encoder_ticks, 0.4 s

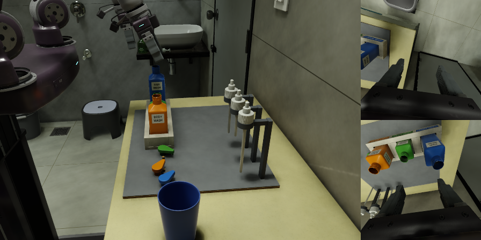R joints -45 11 30 96 -33 30 71, 412 74 1178, 39 0 -92, 0 100 0, 73. L joints 33 2 18 131 10 22 -37, 304 333 1158, 14 2 -99, -9 100 0, 73. Torso joints 882. Base. Camera 423 -841 1420, 5 88 -47, 100 -7 -2
1540,2173,2390,3138,1674,2393,2861,73,2427,2076,2249,3542,2163,2293,1626,73,882,0,0,2048

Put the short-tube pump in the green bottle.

1721,2173,2339,3166,1804,2369,2576,56,2427,2076,2249,3542,2162,2292,1626,73,882,0,0,2048
